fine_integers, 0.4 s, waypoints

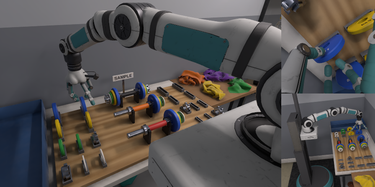R 756 261 133, 1 0 -100, 0 100 0, 33, tips 0 -24 147, 113 -37 129, 15 20 147, -14 20 147, -109 -35 133. Base. Camera -9 324 561, 76 -41 -50, -46 -89 1
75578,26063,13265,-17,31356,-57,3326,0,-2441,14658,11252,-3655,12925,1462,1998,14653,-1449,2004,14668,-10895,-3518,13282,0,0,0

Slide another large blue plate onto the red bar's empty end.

75611,26060,11030,-154,31416,-42,1809,0,-1599,14660,11307,-3665,12968,984,1357,14657,-965,1354,14674,-11347,-3643,12831,4,-18,-2
